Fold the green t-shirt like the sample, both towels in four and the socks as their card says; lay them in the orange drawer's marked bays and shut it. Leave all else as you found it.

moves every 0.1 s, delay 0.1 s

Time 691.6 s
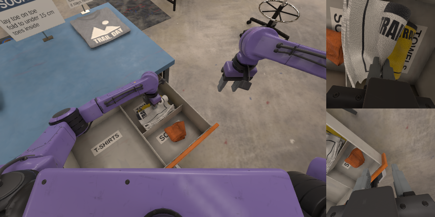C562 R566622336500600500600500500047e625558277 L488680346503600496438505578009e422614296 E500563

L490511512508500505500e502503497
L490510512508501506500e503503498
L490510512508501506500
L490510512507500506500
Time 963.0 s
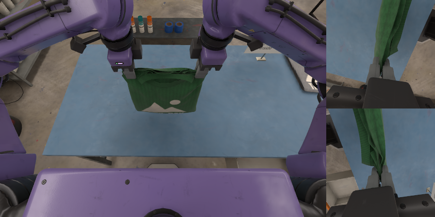C562 R529587326499599512498488599009e605563299 L477587326500599512502512401009e399557300 E500563

hold
hold
hold
hold
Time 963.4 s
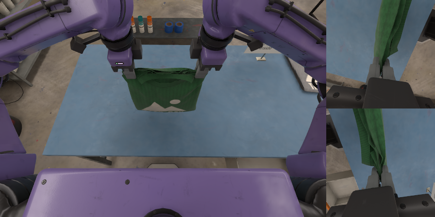C562 R529587326499599512498488599009e605563299 L477587326500599512502512401009e399557301 E500563

hold
hold
B499500502
B495500507
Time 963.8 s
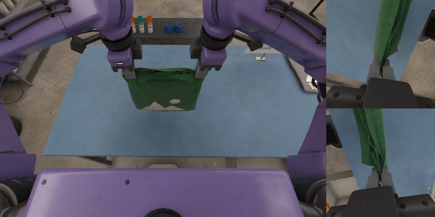C562 R529587326499599512498488599009e605563299 L477587326500599512502512401009e399557301 E500563

B489500516
B482500525
R498498497500500499500 B476499534
L498498496 B471499542
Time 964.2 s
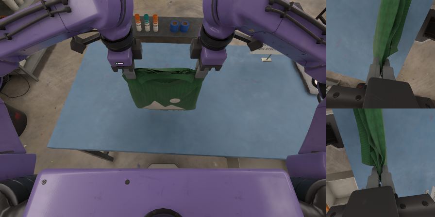C563 R529587326499599511498489599009e606563298 L477588326500599512502512401009e399557302 E500563

L498499497 B465498549
B460498555
B456498561
R500499498 B452497566
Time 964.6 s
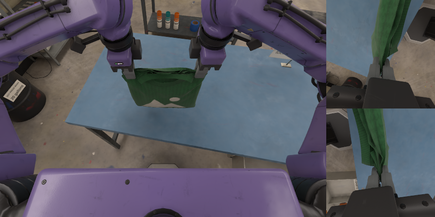C563 R529587326500599511498489599009e606563299 L476588326500599512502512401009e400557304 E500563

R500499498500499500500 L500499498 B448497573
B444496578
L499499498500499500500 B442496581
B440495584
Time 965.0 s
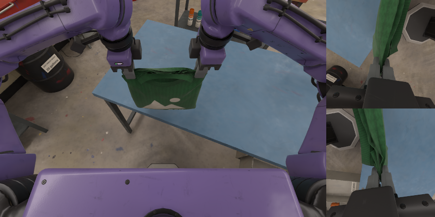C563 R529587326500599511498489599009e607563299 L476588326500599512502512401009e401557306 E500563

B439495585
R501500499 B438495586
B438495585
B438495586
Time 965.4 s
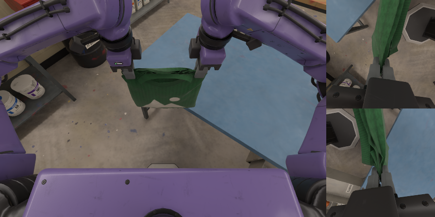C562 R529587327500599511498489599009e607563300 L476588326500599512502512401009e401557306 E500563

B439495585
B440495582
B443495578
B446496574
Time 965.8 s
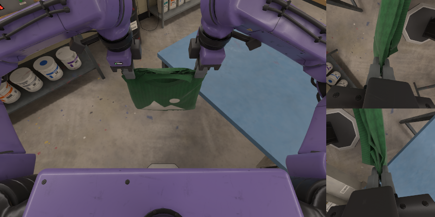C562 R529587327500599511498489599009e607563300 L476588326500599512502512401009e401557306 E500563

B449496569
R502500501 B453497564
B458497558
L501500501 B463497551
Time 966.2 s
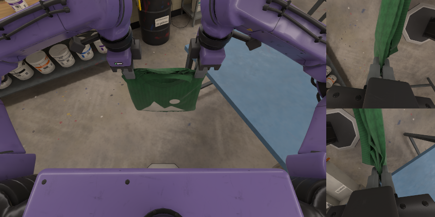C562 R529587327500599511498489599009e606563300 L476587326500599512502512401009e400557305 E500563

B467498545
R502500501 L502500502 B473498536
B479499528
B485499520
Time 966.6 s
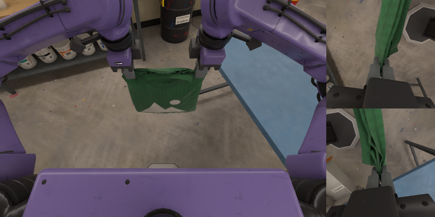C562 R529587327500599511498489599009e606563300 L476587326500599512502512401009e400557303 E500563

B491499512
R501501502 B495499506
R501501502 B492499503
R501500501500500500500 B482499502
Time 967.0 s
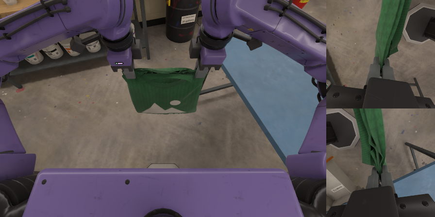C562 R529587326500599511498489599009e605563300 L476587326500599512502512401009e399557301 E500563

R500499497 L500499498500500500500 B469499500
B458499496
B448500494
B440500493
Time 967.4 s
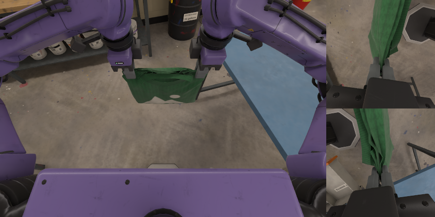C563 R529587326500599511498489599009e605563301 L477588326500599511502511401008e399557302 E500563

B435500494
B432500495
B431501495
B433501495
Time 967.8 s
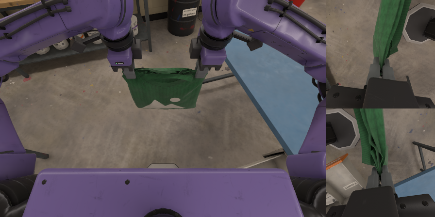C563 R529587326500599511498489599009e605563303 L476588326500599512502512401008e399557304 E500563

B437501496
B443501497
L500500502500500500500 B451501497
B461501499
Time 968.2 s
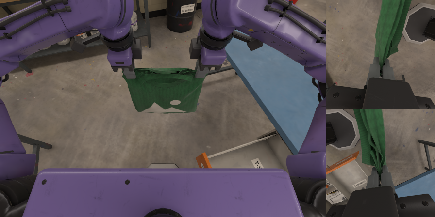C562 R529587327500599512498488599009e605563303 L477587327500599512502512401008e399557304 E500563

B472501500
B485501500
B495501499
B500501495
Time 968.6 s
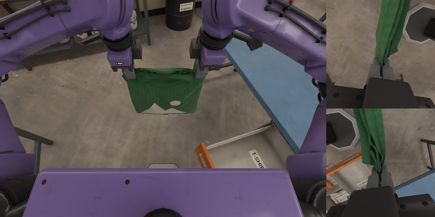C562 R529587327500599512498488599009e605563301 L477587327500599513502513401008e399557302 E500563

B501501486
B501501476
L502499498 B500501467
B500501459
